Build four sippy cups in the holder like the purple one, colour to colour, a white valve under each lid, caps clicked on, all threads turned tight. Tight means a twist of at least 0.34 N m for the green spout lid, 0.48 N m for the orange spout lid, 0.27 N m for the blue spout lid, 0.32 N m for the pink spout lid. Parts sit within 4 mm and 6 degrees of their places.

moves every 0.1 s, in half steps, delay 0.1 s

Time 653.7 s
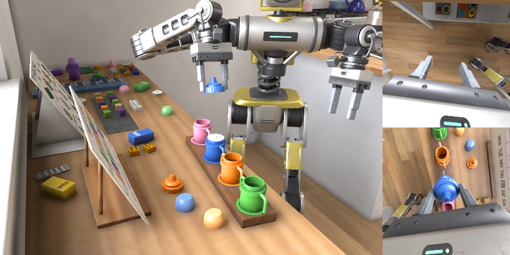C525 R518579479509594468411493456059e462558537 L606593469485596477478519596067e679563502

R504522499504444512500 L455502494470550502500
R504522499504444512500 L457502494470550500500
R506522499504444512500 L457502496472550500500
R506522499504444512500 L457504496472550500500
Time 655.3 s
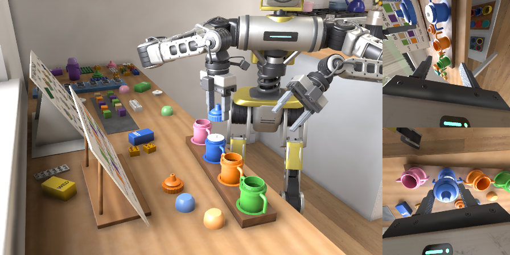C525 R521599479503600498559496420059e469563528 L565598469432561461570570487067e674571500

R500510500501474506500e501492496 L448518517457538494500
R500504500500486502500e500488498 L448522519455534496500
L449526523453530496500
L451524525451528495500
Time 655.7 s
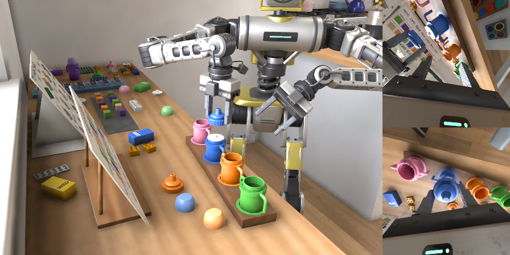C525 R521601478499600499575500434059e470562527 L552603473422550463562552441067e666576498

L451526527451528495500
L451526527451528496500
L451528525451528496500
L451538523455526496500
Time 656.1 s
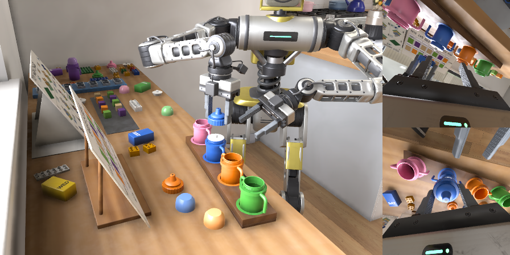C525 R521601479500600499575500434059e470562527 L542608478416541463550526417067e660582498

L454548518463520497500
L469550510478512499500
L484540500
L494522497498500500500
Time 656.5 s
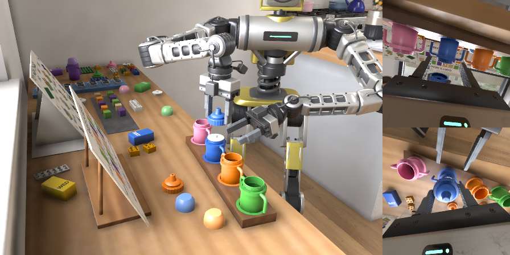C525 R521601479500600499575500434059e470562527 L533618482412533466536501407067e653590500

hold
hold
L502500500
hold
hold
